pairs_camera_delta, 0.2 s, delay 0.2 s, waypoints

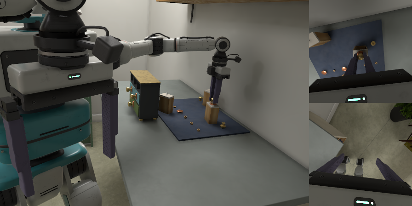R -130 99 380, -6 93 36, -69 22 -68, 128. L 282 -16 1131, -6 93 36, 26 36 -90, 24. Base. Camera 497, 6 -93 -36

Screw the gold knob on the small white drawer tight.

R: position x=+0 y=+0 z=+0 rotation rx=+0.0 ry=+0.0 rz=+0.1 | L: position x=+0 y=+3 z=+1 rotation rx=-0.4 ry=+7.0 rz=+2.7 grip=+10 | base forward=+0 left=+0 turn_left=+0.0
